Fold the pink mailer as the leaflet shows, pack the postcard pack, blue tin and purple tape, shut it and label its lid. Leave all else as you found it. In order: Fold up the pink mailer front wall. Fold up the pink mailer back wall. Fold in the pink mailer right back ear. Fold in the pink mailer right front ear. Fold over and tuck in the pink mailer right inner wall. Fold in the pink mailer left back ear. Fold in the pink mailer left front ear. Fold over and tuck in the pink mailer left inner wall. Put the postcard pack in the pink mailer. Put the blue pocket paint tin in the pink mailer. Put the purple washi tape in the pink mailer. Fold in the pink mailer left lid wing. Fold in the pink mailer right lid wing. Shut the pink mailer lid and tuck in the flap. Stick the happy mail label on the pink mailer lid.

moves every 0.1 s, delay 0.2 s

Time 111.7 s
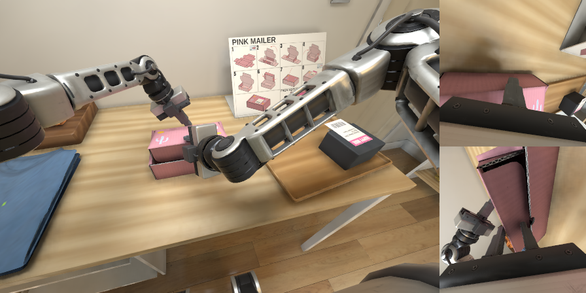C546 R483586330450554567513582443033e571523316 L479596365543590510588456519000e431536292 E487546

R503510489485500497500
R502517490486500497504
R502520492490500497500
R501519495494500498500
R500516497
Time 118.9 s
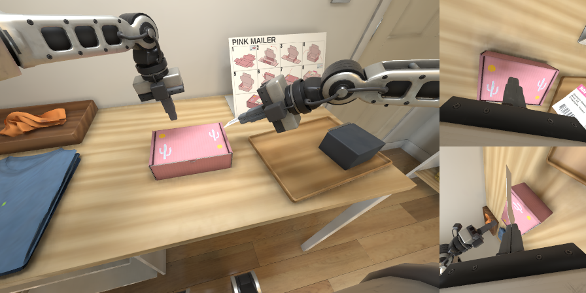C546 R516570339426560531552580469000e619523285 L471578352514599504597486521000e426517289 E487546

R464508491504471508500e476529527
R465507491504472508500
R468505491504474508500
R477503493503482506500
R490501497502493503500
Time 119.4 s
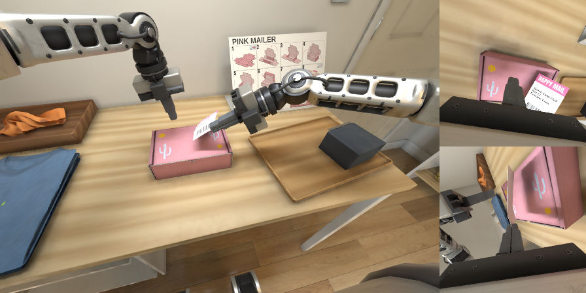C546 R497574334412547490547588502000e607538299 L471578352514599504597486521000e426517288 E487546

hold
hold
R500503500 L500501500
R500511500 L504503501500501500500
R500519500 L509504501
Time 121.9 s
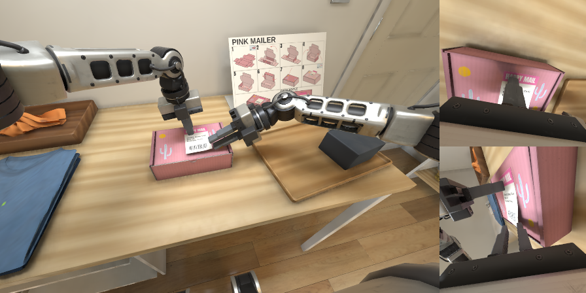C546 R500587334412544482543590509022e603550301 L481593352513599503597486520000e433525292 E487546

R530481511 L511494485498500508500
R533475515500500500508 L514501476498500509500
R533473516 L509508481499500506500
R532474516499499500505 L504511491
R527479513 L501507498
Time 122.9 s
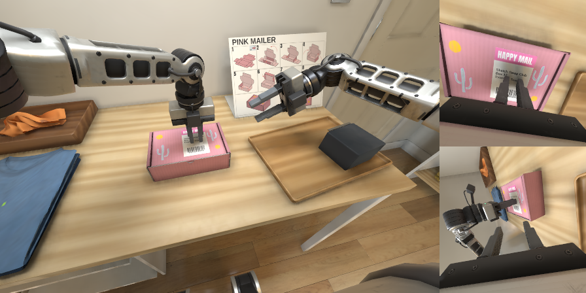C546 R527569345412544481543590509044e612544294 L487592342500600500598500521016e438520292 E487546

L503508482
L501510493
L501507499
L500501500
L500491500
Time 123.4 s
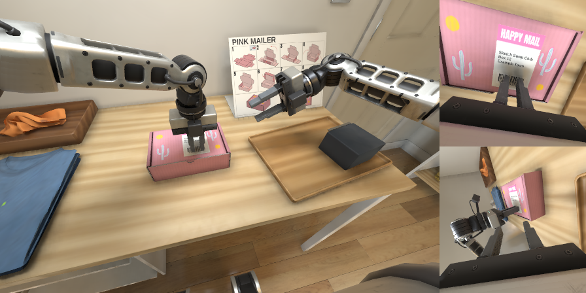C546 R527569345412544481543590509044e612545294 L488594335500600500598500521016e435517291 E487546

L498477500500500500528
L483464496500500500500
L467460491500500500537
L455464489
L452470487499501500505
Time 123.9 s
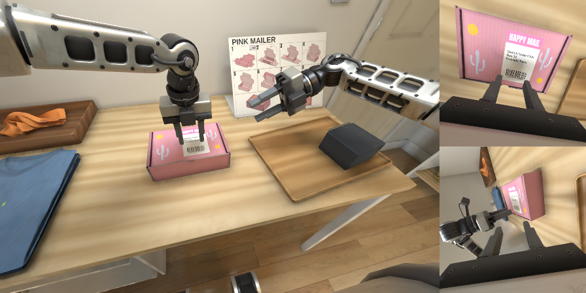C546 R527569345412544481543590509044e612545294 L483582333500600500598500521055e431512289 E487546

L459477489
L469483491
L483491495
hold
hold
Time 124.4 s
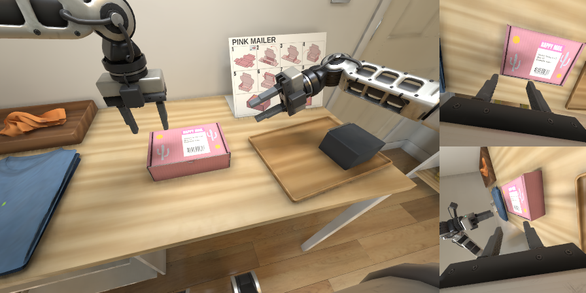C546 R527569345412544481543590509044e612545294 L462569328500600500598499520060e412504277 E487546

hold
hold
hold
hold
hold
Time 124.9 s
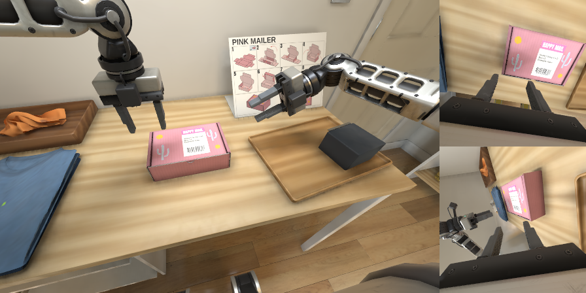C546 R527569345412544481543590509044e612545294 L462568328500600500598500520060e411504277 E487546

hold
hold
hold
hold
hold
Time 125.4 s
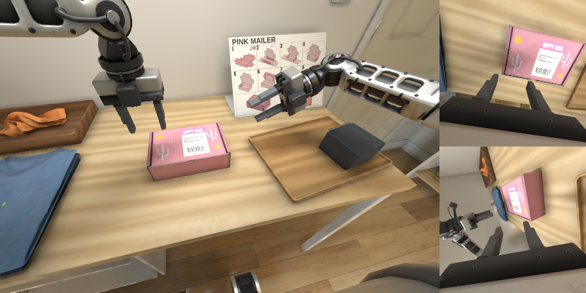C546 R527569345412544481543590509044e612545294 L462568328500600500598500520060e411504277 E487546

done
